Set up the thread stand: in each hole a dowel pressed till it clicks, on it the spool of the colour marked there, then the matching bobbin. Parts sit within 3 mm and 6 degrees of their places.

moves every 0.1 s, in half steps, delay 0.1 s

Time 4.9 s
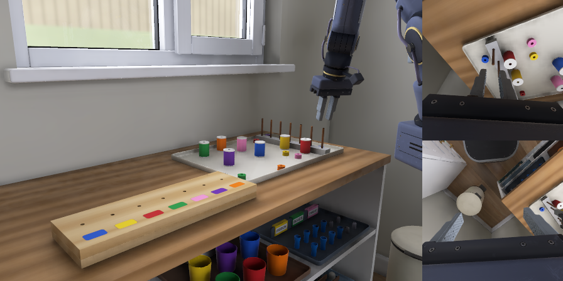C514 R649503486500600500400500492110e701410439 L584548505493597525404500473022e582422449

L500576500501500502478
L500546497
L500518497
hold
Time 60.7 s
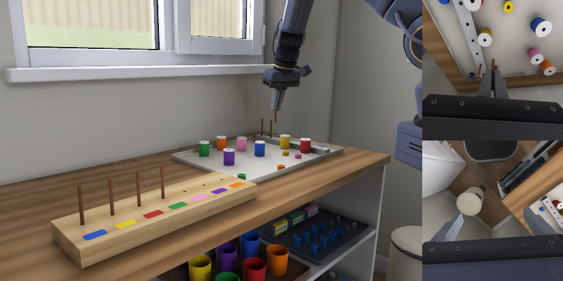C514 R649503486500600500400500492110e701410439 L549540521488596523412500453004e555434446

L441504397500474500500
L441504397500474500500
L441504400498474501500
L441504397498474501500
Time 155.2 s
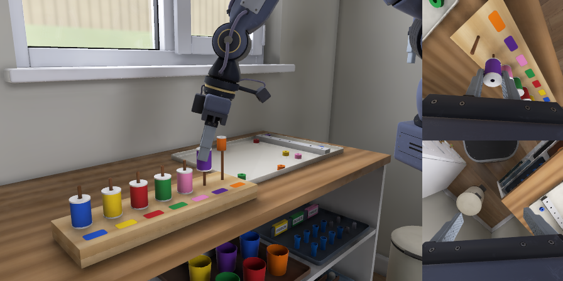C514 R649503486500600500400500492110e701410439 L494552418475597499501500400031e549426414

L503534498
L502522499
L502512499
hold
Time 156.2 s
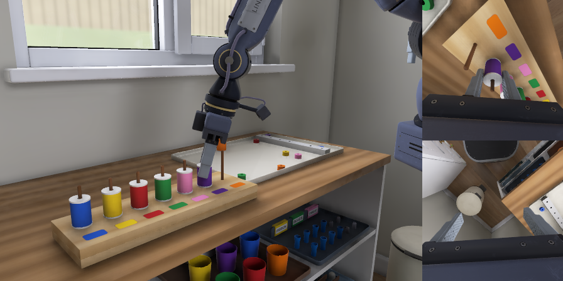C514 R649503486500600500400500492110e701410439 L494559418474597499501500400039e543431415

hold
hold
hold
L502476499
L502450499
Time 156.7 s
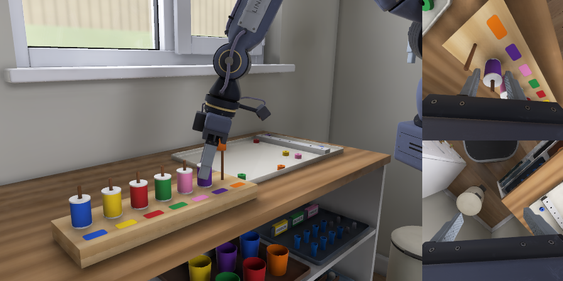C514 R649503486500600500400500492110e701410439 L494559418475597499501500400044e543431415

L502424503500502500500
L504416517500506500500
L508428549500512500500
L512454582500520500500
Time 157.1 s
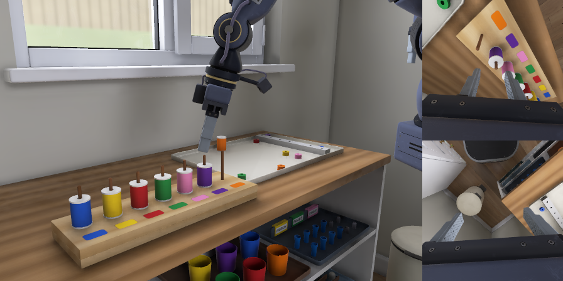C514 R649503486500600500400500492110e701410439 L495543420474597500498500400044e552423413

L514480603500526500500
L514500606500528500500
L516512609500530500500
L516514609500530500500e485520538
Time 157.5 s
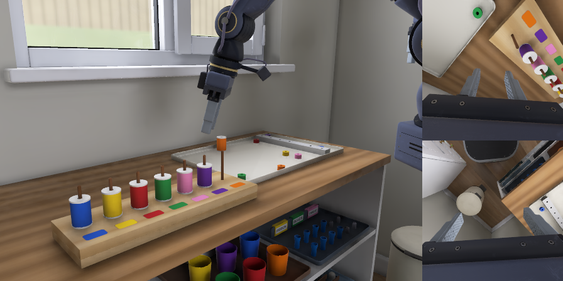C514 R649503486500600500400500492110e701410439 L497540442475597504480499402044e556421418

L518516608503528500500
L518516605503526500500
L517516606501528502500
L516516609500528500500
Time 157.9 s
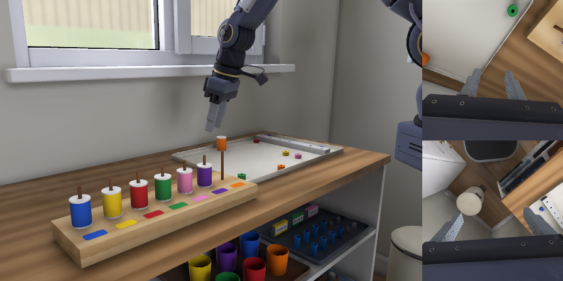C514 R649503486500600500400500492110e701410439 L500544465476597510461500408044e553426427

L518516608500528500500
L518516608501528502500
L517514606501528502500
L517516603502528499500
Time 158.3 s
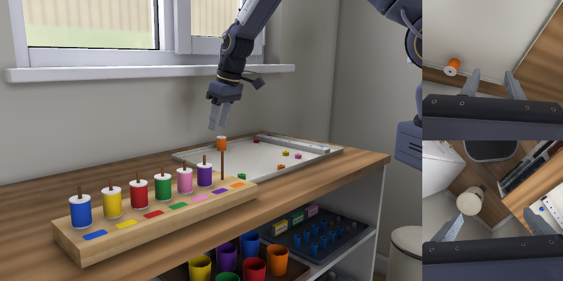C514 R649503486500600500400500492110e701410439 L503548488479597514443499418044e551433438

L519518599502528499500
L518520588501524502500
L515522573501520502500
L511522553500514500500
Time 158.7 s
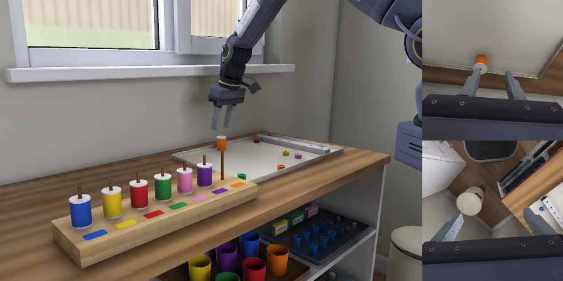C514 R649503486500600500400500492110e701410439 L506553508482597518428500430044e549442447

L504518534500508500500
L501512519503504500500
L499506508503502500500
L498504501
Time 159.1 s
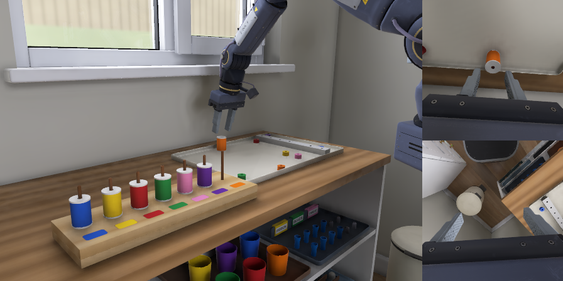C514 R649503486500600500400500492110e701410439 L507557515483597520424500435044e548449452

hold
L502498499
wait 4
L503496498
hold
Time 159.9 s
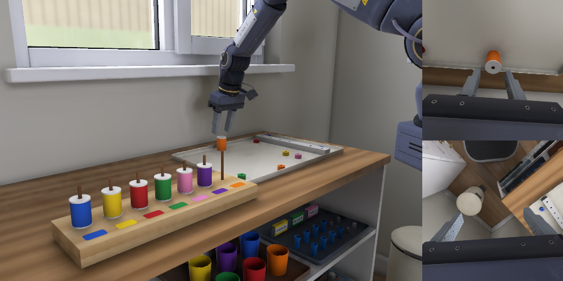C514 R649503486500600500400500492110e701410439 L507557515483597520424500435044e548449453

hold
hold
L500514497
L500532497
L502538499
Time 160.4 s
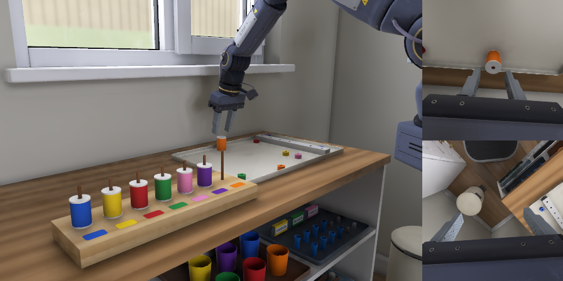C514 R649503486500600500400500492110e701410439 L507558515483597520424500435044e548450453

L503530500500500500484
L502520499
L500512497
hold
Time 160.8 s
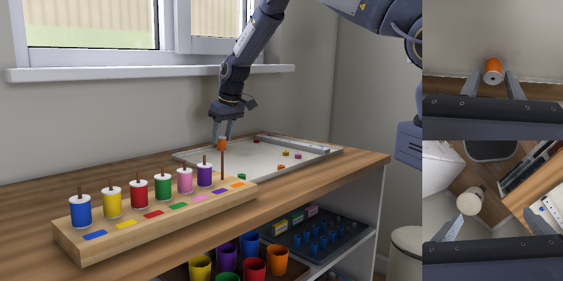C514 R649503486500600500400500492110e701410439 L507565515483597519424500435044e547454455

L502498499
hold
hold
L502498499501500502497
hold
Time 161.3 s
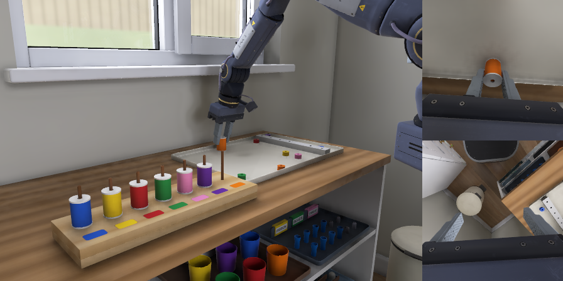C514 R649503486500600500400500492110e701410439 L506566515483597520424500435030e546455455

hold
L499476488500500500496
L494456475
L486442449500496500500
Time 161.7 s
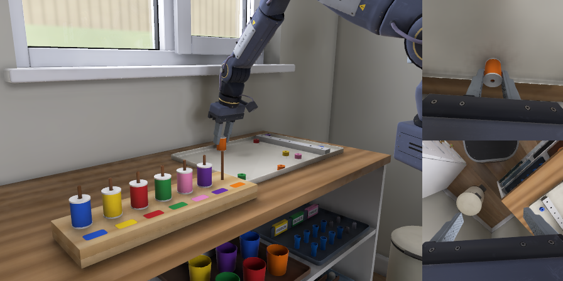C514 R649503487500600500400500492110e701410439 L506564514483596520424500435030e547453455

L480444423499492498500
L476448404500490500500
L477454396500488500500
L481458391500484500500
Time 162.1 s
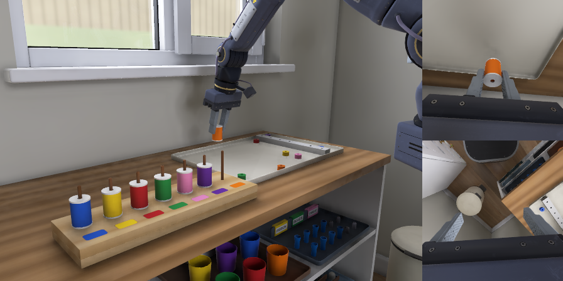C514 R649503486500600500400500492110e701410439 L502553500482596519428500431030e546442444

L486460390499480498500
L489458385499476498500e514452434
L494460389498474501500e519454437
L498458386498470501500e529454440
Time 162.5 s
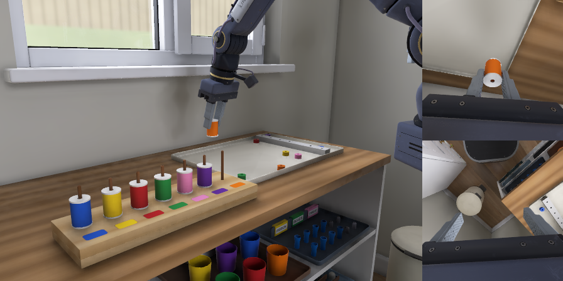C514 R649503486500600500400500492110e701410439 L499545477480597517438501422030e549431430

L503460387500468500500
L509460388499466498500
L512462389499464498500
L516464395500462500500
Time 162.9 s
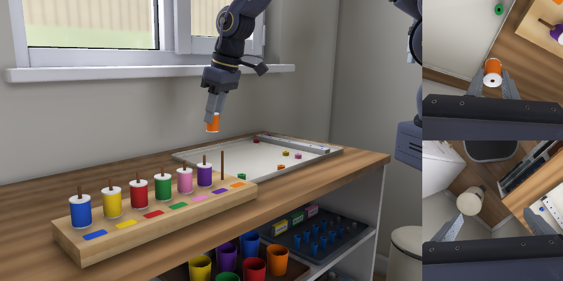C514 R649503486500600500400500492110e701410439 L499536451476597510460500408030e558419415

L519470403500464500500
L521478416500468500500
L518488433499474498500
L512498455499480498500
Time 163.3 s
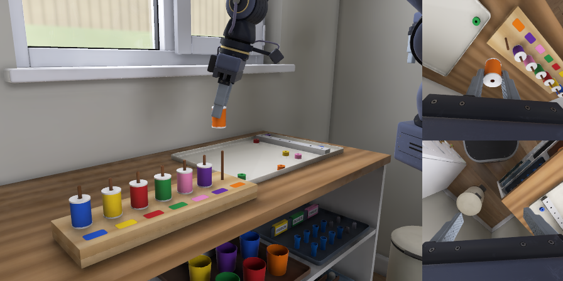C514 R649503486500600500400500492110e701410439 L503531434475597505482501402030e565415409

L507504468500486500500
L503506483
L501504492
L500502497500500500500
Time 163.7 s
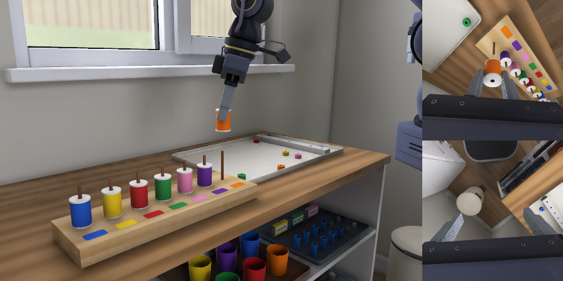C514 R649503486500600500400500492110e701410439 L504531426475597502492500400030e566414407

hold
hold
hold
L502522499
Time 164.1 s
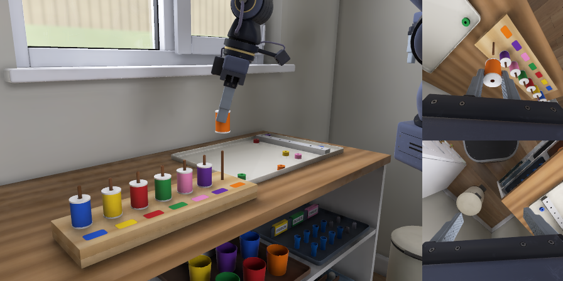C514 R649503486500600500400500492110e701410439 L504532426475597502492500400030e565414408

L502546499
L502548499
L502532499
L503522498
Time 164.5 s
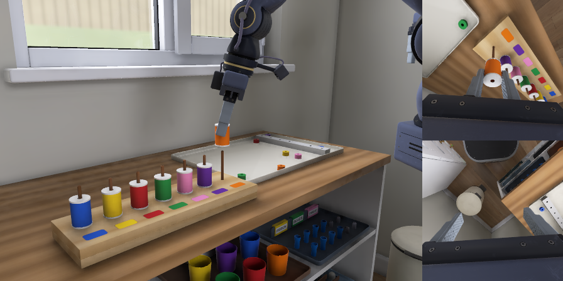C514 R649503487500600500400500492110e701410439 L504540426475597502492500400030e560417411

L503518498
L502512499
hold
hold
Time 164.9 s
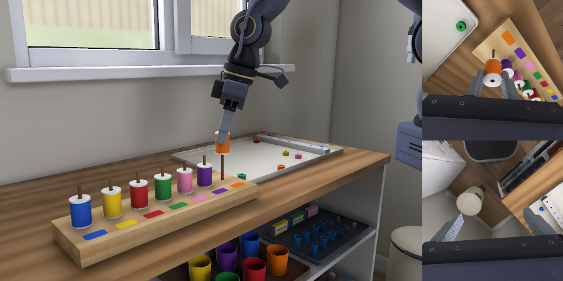C514 R649503486500600500400500492110e701410439 L504544426475597502492500400030e557420413

hold
L503516498
L503534498
L503548498
L502550499
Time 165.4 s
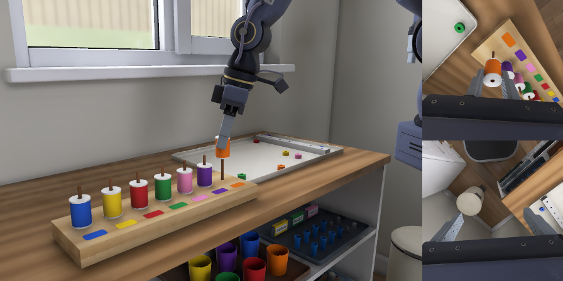C514 R649503486500600500400500492110e701410439 L504547426475597502492500400030e555422415

L502546499
L502536499
L503522498
L502512499
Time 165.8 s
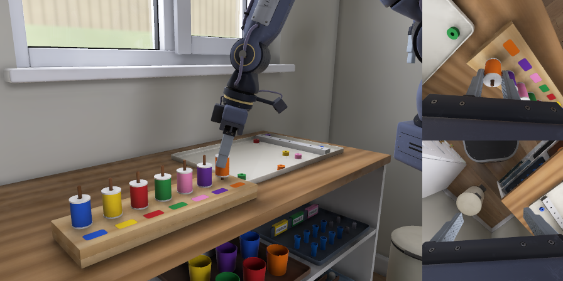C514 R649503486500600500400500492110e701410439 L504557426475597502492500400030e548428418

hold
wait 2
L502498499500500500514
hold
hold
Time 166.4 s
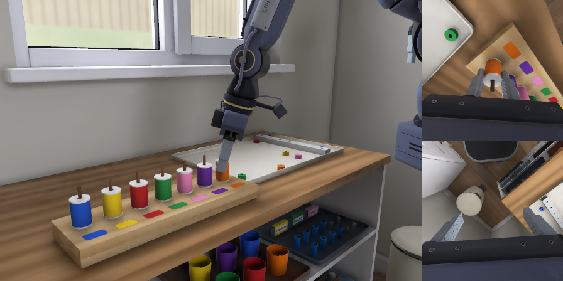C514 R649503486500600500400500492110e701410439 L504559426475597502492500400030e547429419

hold
hold
hold
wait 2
L503474498
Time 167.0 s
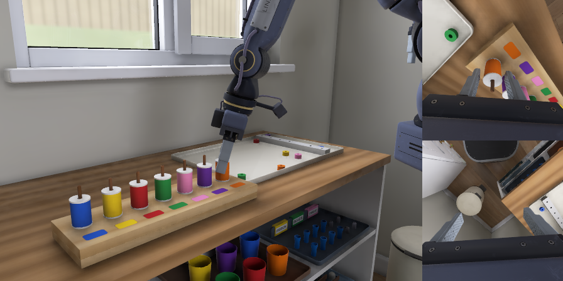C514 R649503486500600500400500492110e701410439 L504559426475597502492500400044e547429419

L503448498
L508424504500506500500
L514418512500512500500
L523434523500524500500
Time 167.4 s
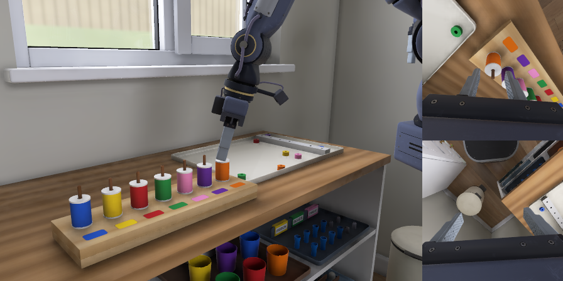C514 R649503486500600500400500492110e701410439 L504550427475597503491500400044e553423416

L533458533500534500500
L538480539500538500500
L539492541500540500500
L540500543500540500500
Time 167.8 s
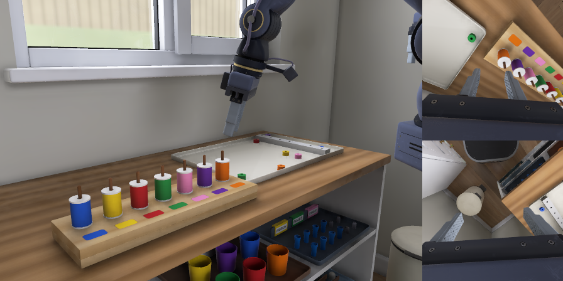C514 R649503486500600500400500492110e701410439 L511540435476597509466500406044e562416410

L539502541501538502500
L542506541501538502500
L542508541500538500487
L543510543500540500500
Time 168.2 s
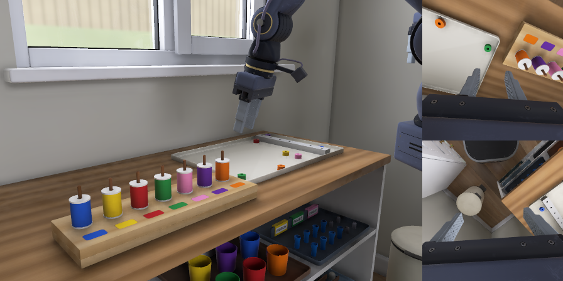C514 R649503486500600500400500492110e701410439 L518540443478597514444500417044e563416410

L544510545500540500500
L547512545500540500500
L547512545502540499500
L546510544502538499500
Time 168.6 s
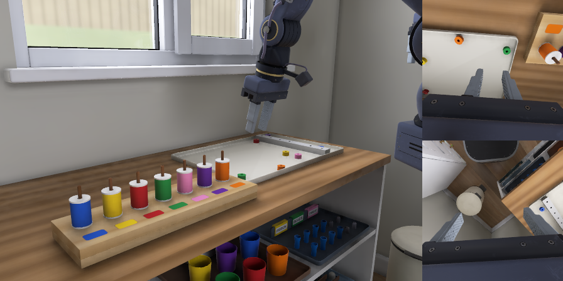C514 R649503486500600500400500492110e701410439 L527543452483597520422499437031e561417413

L547510545500538500500
L551512547500540500500
L550512550500540500500
L549512548500538500500
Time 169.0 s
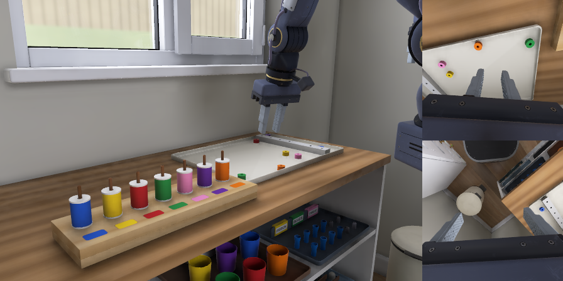C514 R649503486500600500400500492110e701410439 L537546462490597524408500462031e559419417

L552512549500540500500
L553512551502540499500
L553512551502538499500
L554514552501538502500e487522536
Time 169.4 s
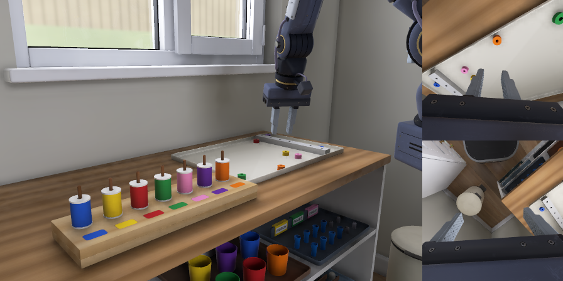C514 R649503486500600500400500492110e701410439 L547549473498597525401500490031e556422423

L555514554501538502500e489524540
L558514557500538500500e491526546
L562514559500540500500e494528551
L562514559500540500500e496530550
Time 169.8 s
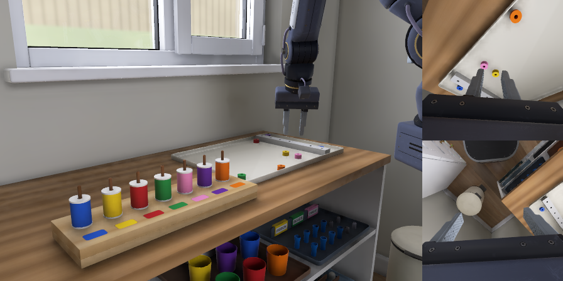C514 R649503486500600500400500492110e701410439 L558552485504597525402500518031e554427432

L563516561502540499500
L566518566502540499500
L568518565500538500500
L567520563500536500500
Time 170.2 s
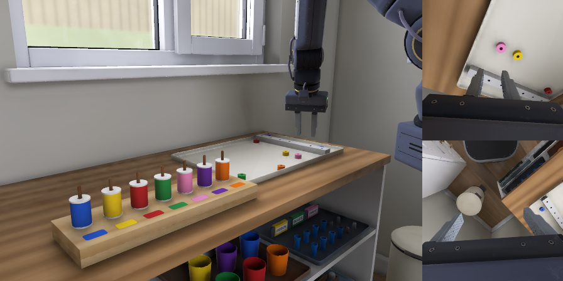C514 R649503486500600500400500492110e701410439 L571556498512597523411500545031e553434442

L559522556501532502500
L549526548503528500500
L539524538502520499500
L527520525500512500500
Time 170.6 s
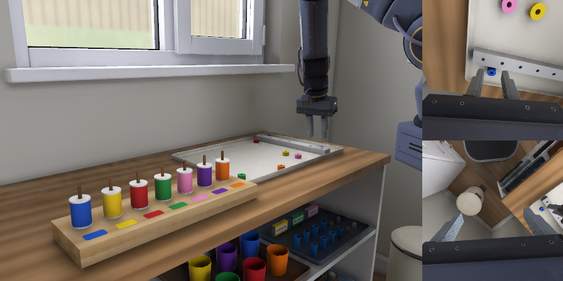C514 R649503487500600500400500492110e701410439 L583561511517597520424500566031e555443454

L518516514
L507508507
L504504502502500499500
L502500499
